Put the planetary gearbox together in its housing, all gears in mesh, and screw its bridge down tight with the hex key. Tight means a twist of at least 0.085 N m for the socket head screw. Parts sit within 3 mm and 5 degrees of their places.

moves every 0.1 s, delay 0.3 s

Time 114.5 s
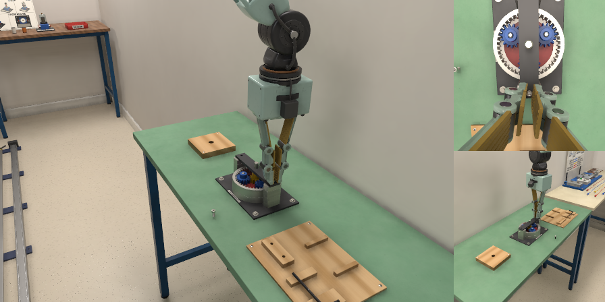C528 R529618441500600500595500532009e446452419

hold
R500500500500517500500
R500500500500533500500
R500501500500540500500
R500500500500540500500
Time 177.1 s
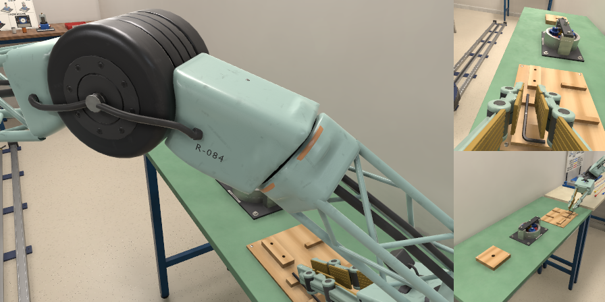C528 R540625368457547577587500548020e479526335

R500517501
R500514500500501500500
R500512500
hold
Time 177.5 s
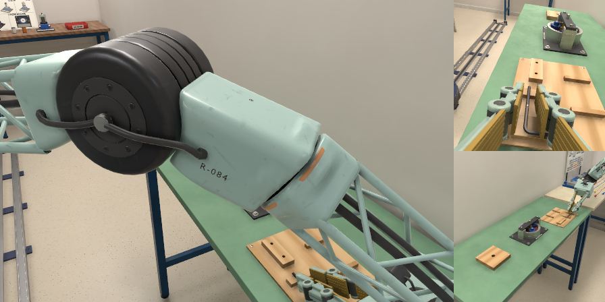C528 R540631368457547577587500549020e480531335

hold
R500499499500500500480
hold
R500501500
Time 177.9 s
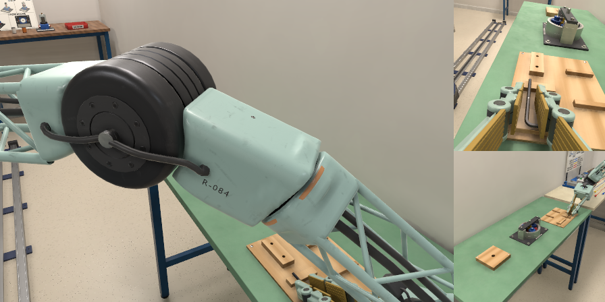C528 R540635368458547578588500548020e481534335

hold
hold
hold
hold
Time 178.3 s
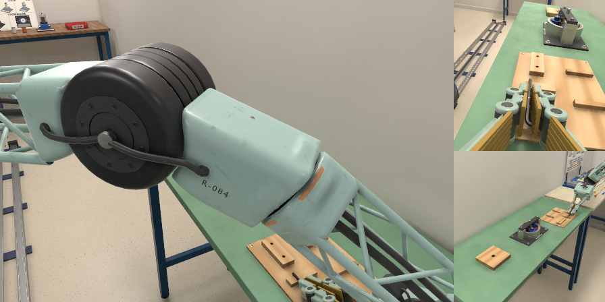C528 R540635368458546578588500548005e481535335

hold
R500489501499500499500
R500478504497500499500
R498475509492500496500
R498481515487499493500
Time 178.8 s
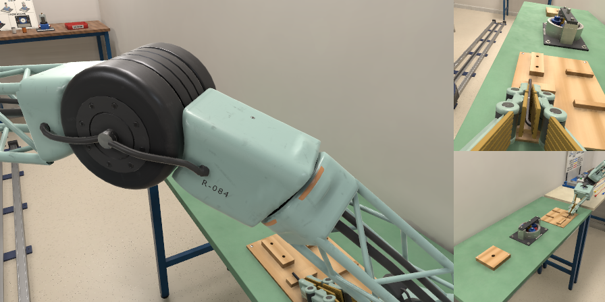C528 R540635368458546578588500548004e481535335

R497483517484499492500
R497483518483499492500
R496483521482499491500
R496484526481499490500
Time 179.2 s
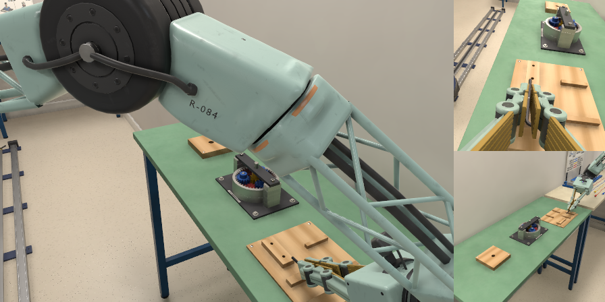C528 R540626372461557573588499547004e478517339

R495485529480499490500
R495485531480499490500
R495485535478499489500
R494485540476499488500
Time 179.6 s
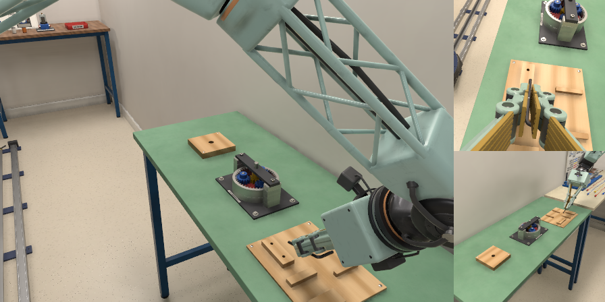C528 R538620382470577557588499547004e471489353

R493485543475500488500
R493486543476500488500
R493488542477499488500
R493490541478499489500
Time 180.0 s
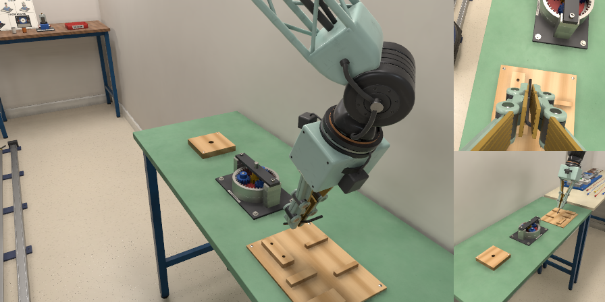C528 R535614398484594531588500548004e459464375

R494491540479499489500
R494492539479500489500
R494492539479500489500
R494493540479499489500
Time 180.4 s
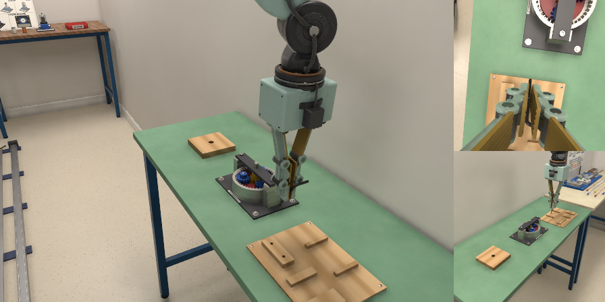C528 R532609415500600500588500548004e445447400

R494495541479499489500
R495497540481500490500
R495499533487500494500
R496502523
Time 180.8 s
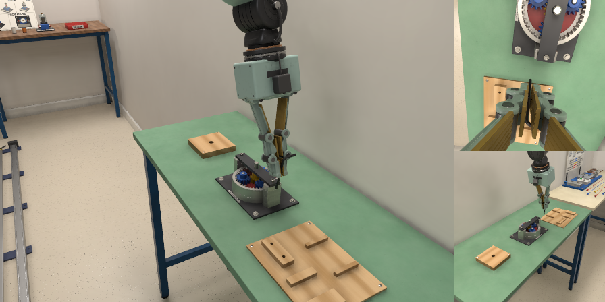C528 R529606431516595473587499550004e436443423

R498502511
R500502503501500500500
hold
hold
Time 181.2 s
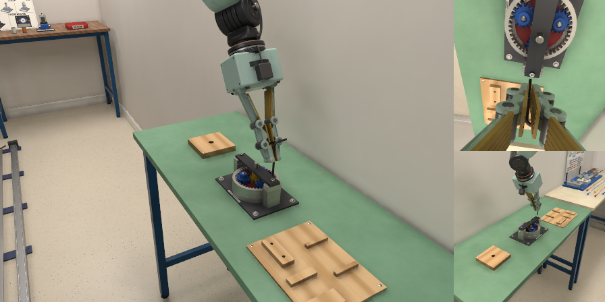C528 R527606444523588459587500550004e433447440

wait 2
R501501500
R501502500501500501500
R501503499501501501500
R501504498502501501500
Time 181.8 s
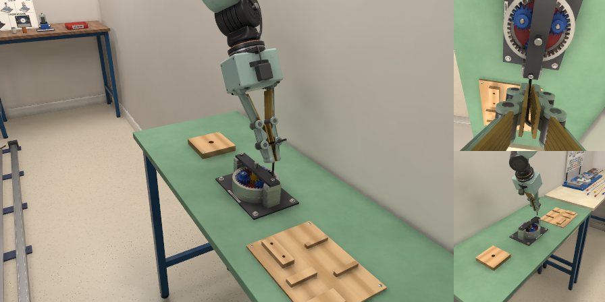C528 R527606444524588459587500550004e433447441

R501504499
R500504499
R500504500
R500504500
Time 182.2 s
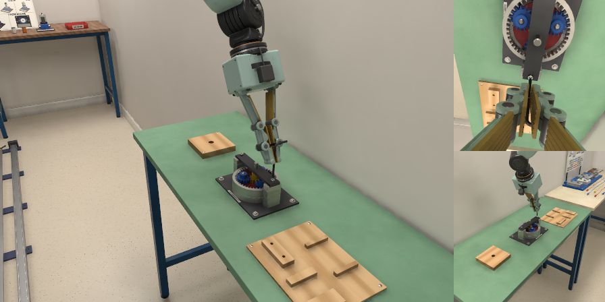C528 R528607444522589460587500549004e434448440

R500503500
hold
hold
R501500501500508500500
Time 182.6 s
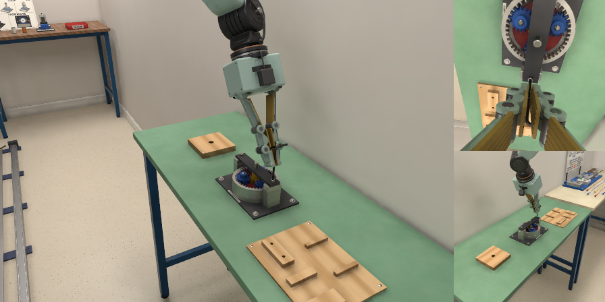C528 R528609444522589461587500549004e435449440

R502500501500516500500
R503501501500519501500
R503501500500519500500
R502501500501519498500
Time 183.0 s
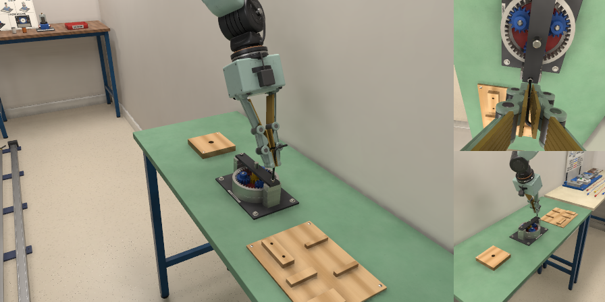C528 R528609444521589460589500545004e436450440

R502501500501519498500
R502501500500518499500
R503501500500518500500
R502501500500519500500
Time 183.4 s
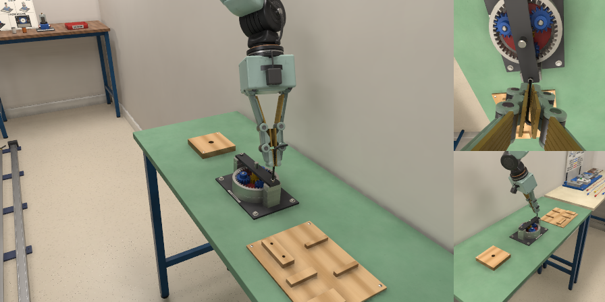C528 R529609444507589455598502518004e442457442

R502501499500519499500
R502501499500519498500
R502501499501519498500
R502501499501520499500
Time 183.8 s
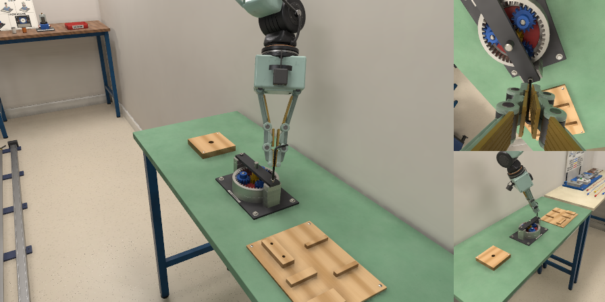C528 R530609444493589455599502489004e448465442

R502501499501520499500
R502501499501520499500
R502501499501520499500
R502501499501520499500
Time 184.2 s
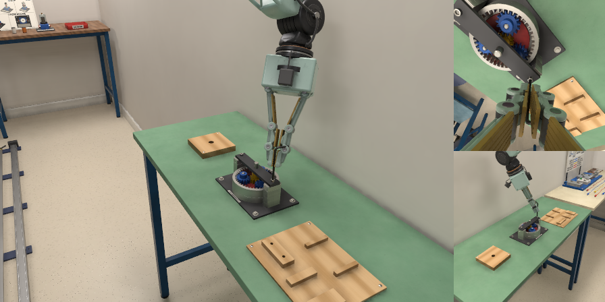C528 R530609444482589458593501462004e454471440

R502501499501519499500
R501501499501512498500
R500501500502504498500
R499501501501495498500
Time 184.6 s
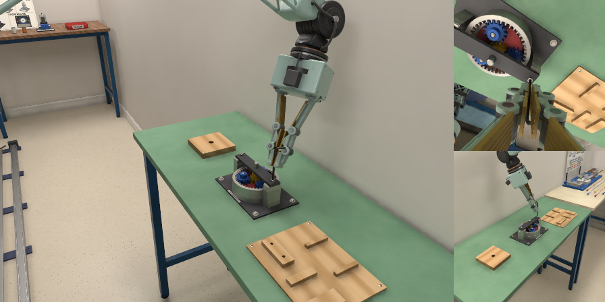C528 R531609444470588464579501438004e459477437

R499501501501489499500
R499501502501485500500
R500500502501485500500
R500497501501490500500
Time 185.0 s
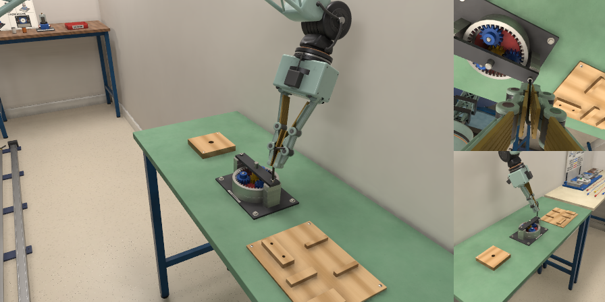C528 R531609443470589466575500433004e460477436

R501493501
R501491500
R500492500
hold
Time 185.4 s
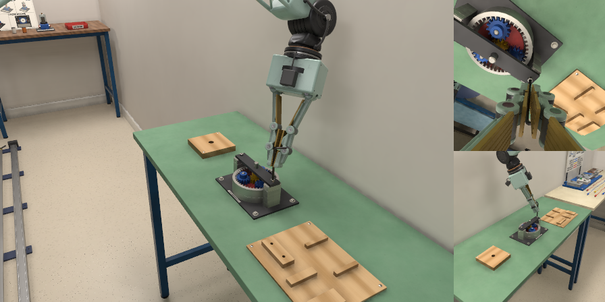C528 R531609444477589461586500449004e456473439

hold
R500500500
hold
R500499501500499501500
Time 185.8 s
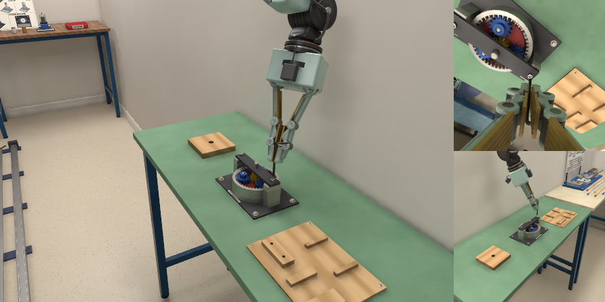C528 R531606444477590462586500449004e455471438

R498497504500494501500
R494494508500487500500
R489492515500477499500
R485492522499469499500
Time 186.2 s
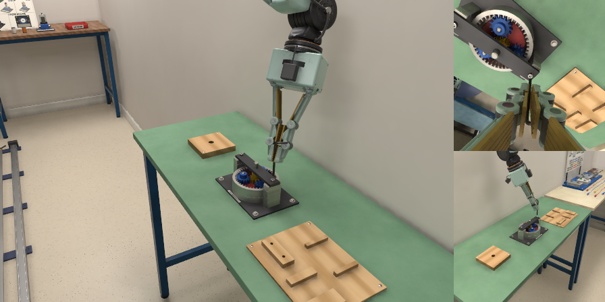C528 R531606444477589462586501450004e455472438

R482493527499465499500
R480494529500464499500
R479496530501464500500
R478497531501465500500
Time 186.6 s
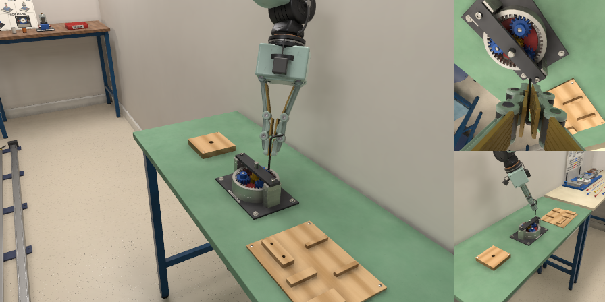C528 R527603450489589457598501478004e447464444

R479499531501465500500
R479500530501465501500
R481503527501465501500
R483506524501467501500
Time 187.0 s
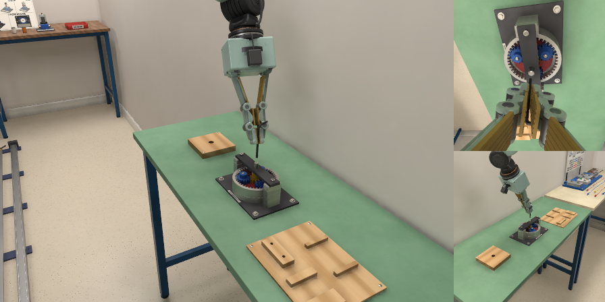C528 R518602462514589456595501531004e430450451

R488508516502475501500
R493509510502484501500
R498507504501492502500
hold
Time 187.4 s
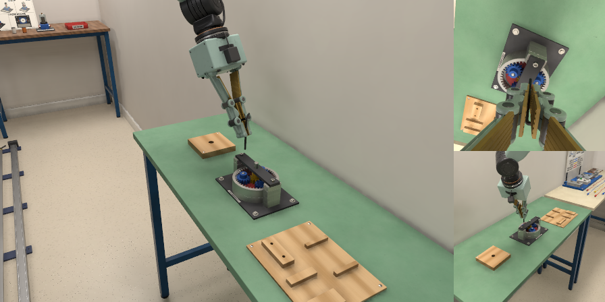C528 R510603474534588468567501574004e418441453

hold
R500500499501501500500
hold
hold
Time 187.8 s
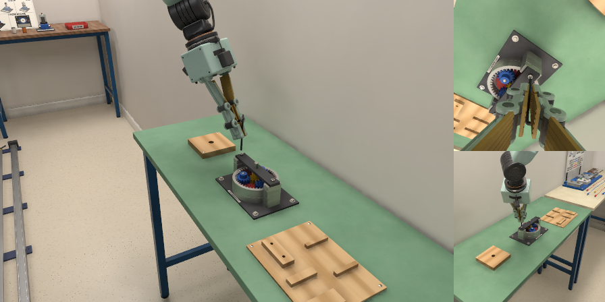C528 R508606477537589474555501584004e416440453

hold
R500501500499499499500
R500502500499499498500
R500503500499499498500
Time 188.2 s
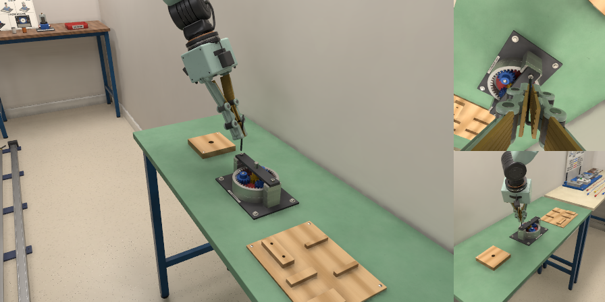C528 R508606476537589475555500583004e416440452

R500504500498499498500
R500505500
R500505500
R500504500
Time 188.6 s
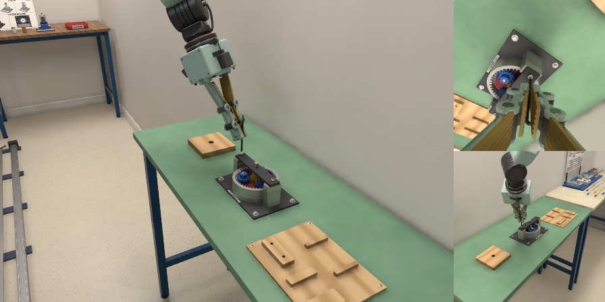C528 R508607476539588474554500584004e416440453

R500504500
hold
hold
hold
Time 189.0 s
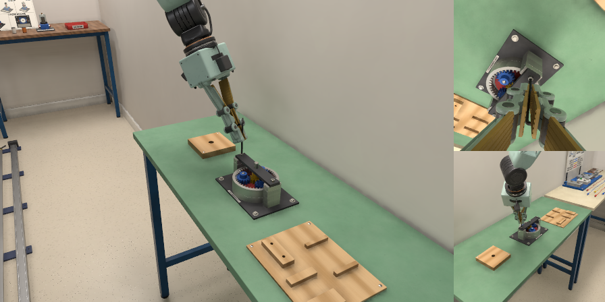C528 R508609476540588473554501584004e417441455

R501500500501507500500
R501500501500514500500
R502501502500517500500
R502501502499518499500
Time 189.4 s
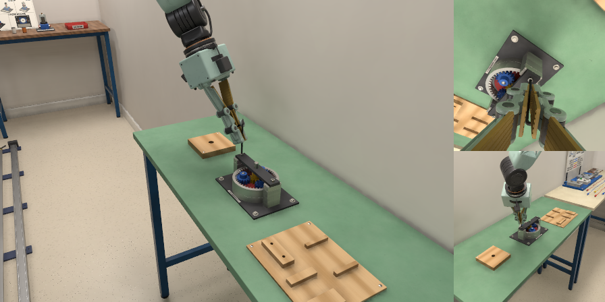C528 R508609476540588473554501584004e417442455

R502501501500517498500
R502501501501517498500
R502501501501517499500
R502501501501517499500
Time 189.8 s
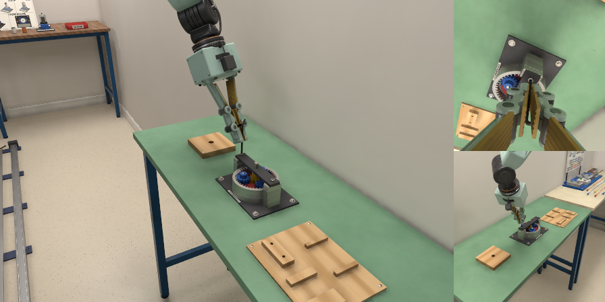C528 R509609477532588464572502569004e420446459

R502501501501518499500
R502501501501518499500
R502501501501517499500
R502501501501516499500
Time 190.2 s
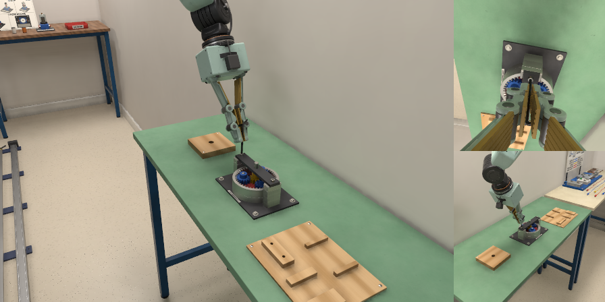C528 R509609477522588457587502549004e424452462

R501501501501511499500
R500500500501504500500
R499500500501495500500
R498501500501488500500
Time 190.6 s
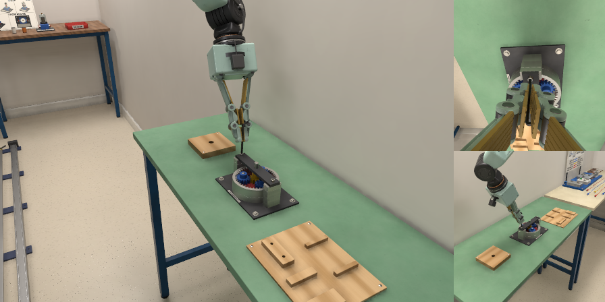C528 R510609478512587453597501526004e429458464

R498500500501484500500
R498500500501485501500
R499497501500491502500
R500494501
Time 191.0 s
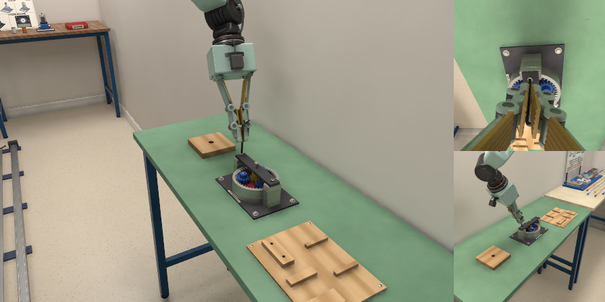C528 R510609478515587454595500531004e428456463

R501491501
R500492500
R500495499
hold
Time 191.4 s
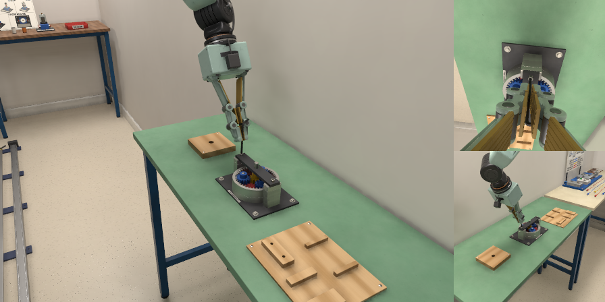C528 R509608478521588457590501545004e424452462

hold
hold
R502497491
R505495480501499500500
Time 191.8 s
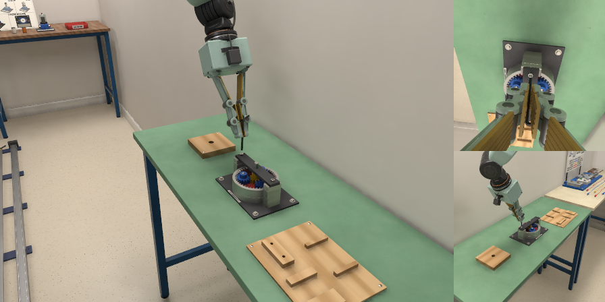C528 R510606478521588457590501544004e424451461

R510496464506499503500
R513500453512499506500
R514504449516499508500
R514505452518499509500
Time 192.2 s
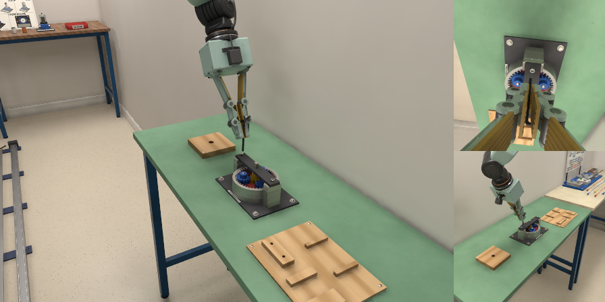C528 R511605474521588457589501545004e424450459

R514505454519500509500
R513506453519500509500
R513507453518499509500
R513508453518499509500
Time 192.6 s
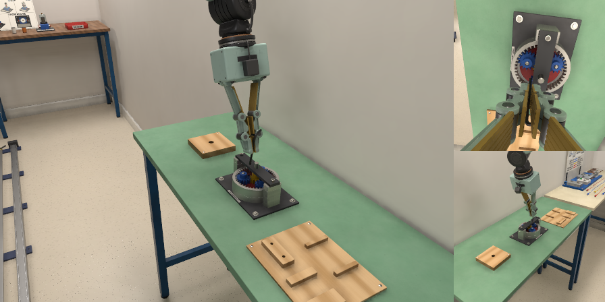C528 R516606454512596474588501547004e430443437

R514509453518500509500
R514509452518500509500
R514511451518499510500
R514512449519499510500
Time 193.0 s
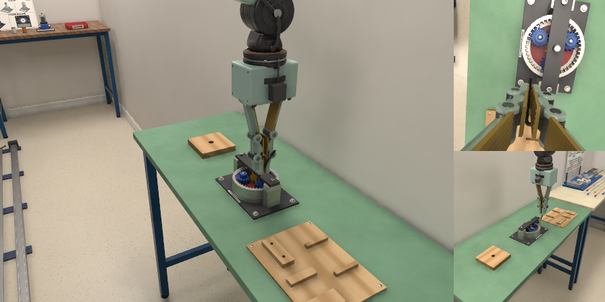C528 R522609435499600499588501548004e439443414

R515513447520500510500
R515514446520500511500
R514515449520500510500
R513516453519501510500
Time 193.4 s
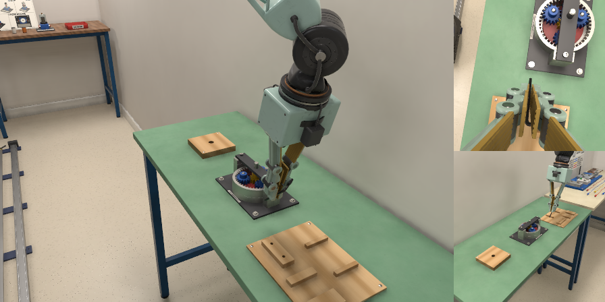C528 R528613414485596524587501549004e452454391

R511515457518501509500
R510515462517500509500
R509515465516500509500
R509515468516501509500
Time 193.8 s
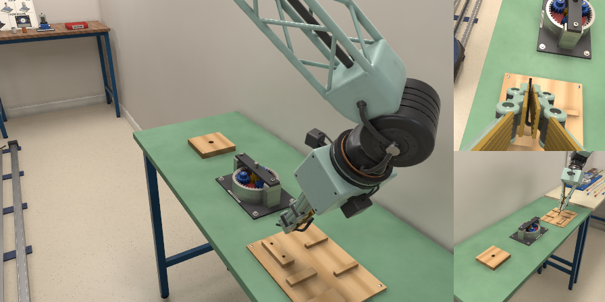C528 R534618392472583549587500549004e466475365

R507516472515501509500
R506518476515501508500
R504518481513501507500
R502517488
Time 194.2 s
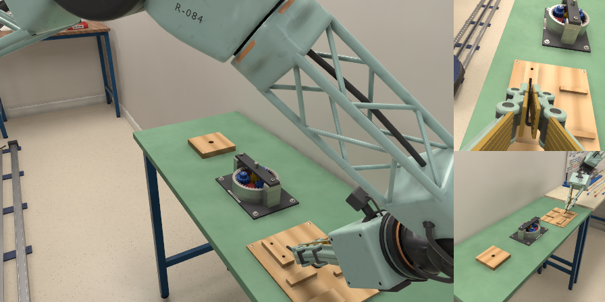C528 R538624377463566565587500549004e475502347

R500515496504500502500
R499513500
R500511500
hold
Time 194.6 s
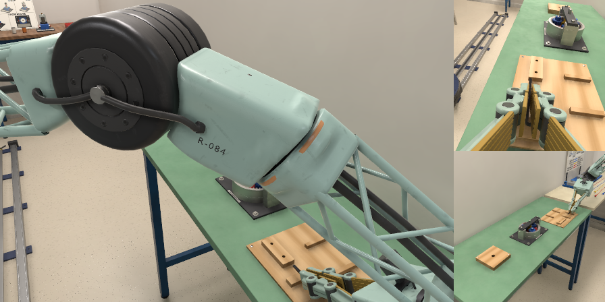C528 R541631368458551575587500549004e480527336

hold
hold
R500501500499500500514
R500500500499500500510
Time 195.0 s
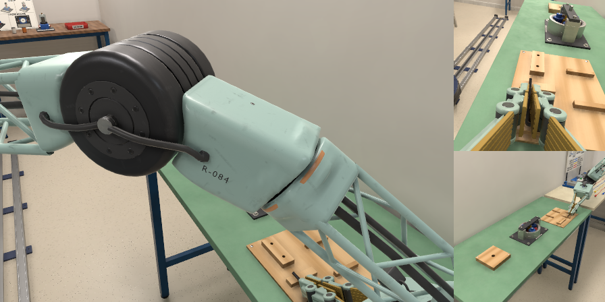C528 R540635368457550576587500549004e480532336

hold
hold
hold
hold
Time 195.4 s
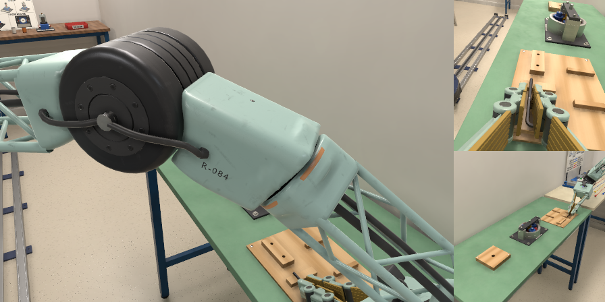C528 R540635368458550575587500549016e480531336

R500490500
R500479499498500499508
R501471497493500496500
R503469495488500493516
R504469494484500491500
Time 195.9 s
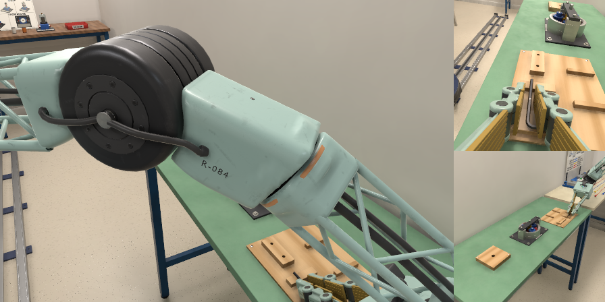C528 R540634368458550575587500549016e480530336

R504470493482499490507
R504471494481499490500
R504471494481499491507
R504471493482499491500
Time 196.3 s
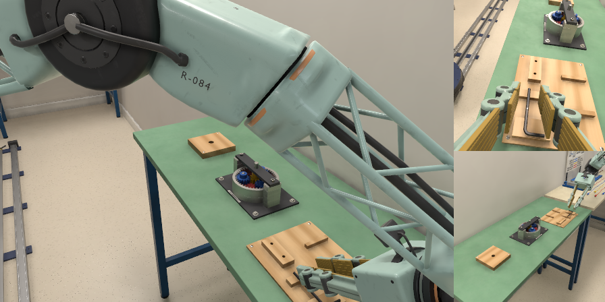C528 R541621366463564568588499548032e475508340

R504474494483499491503
R503479496486499493500
R502485497489500495500
R502493498
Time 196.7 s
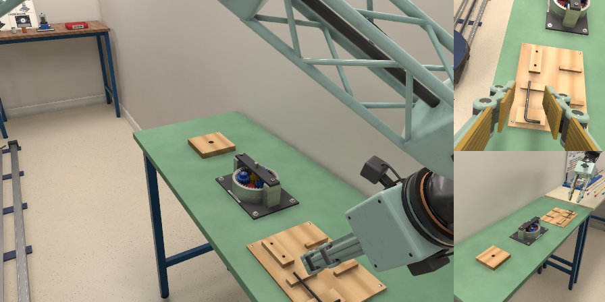C528 R543609363473582550588499548047e466482349

hold
hold
hold
hold
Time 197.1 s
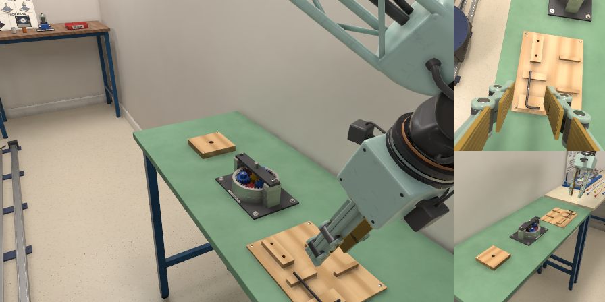C528 R544602362480591537588500548050e460470355

hold
hold
hold
hold
